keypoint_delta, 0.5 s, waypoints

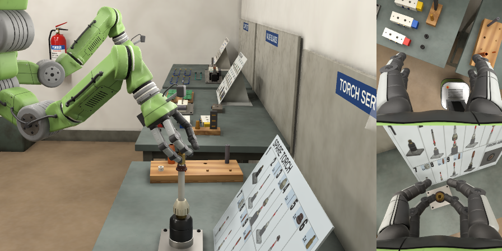R -4 329 980, 57 80 -19, -32 0 -95, 29, tips 18 -22 147, 18 23 146, -18 15 148, -18 -13 147. L -190 268 1748, 44 89 14, 30 0 -95, 126, tips 18 74 147, 18 -74 147, -18 -74 147, -18 74 147. Base. Camera 1363, 0 26 97, 100 -1 0

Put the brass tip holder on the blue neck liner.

R525503531472500408413500443t500500500i500500500m500487496r500512495 L500500500i500500500r500500500 B500500500
